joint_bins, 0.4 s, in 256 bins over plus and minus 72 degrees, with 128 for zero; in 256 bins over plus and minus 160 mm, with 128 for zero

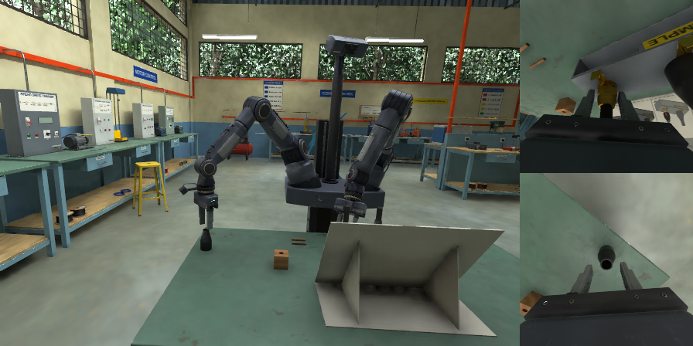R joints 23 45 -33 80 13 45 -5, 418 -551 106, 0 0 -100, -74 -67 0, 50. L joints -25 55 2 123 -138 24 -51, 413 -19 99, 41 -25 -88, 51 86 0, 43. Torso joints 589. Base. Camera 1427 -295 515, -98 -5 -19, -6 100 3

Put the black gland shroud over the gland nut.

128 128 128 128 128 127 128 117 128 128 128 128 128 128 128 111 128 128 128 128
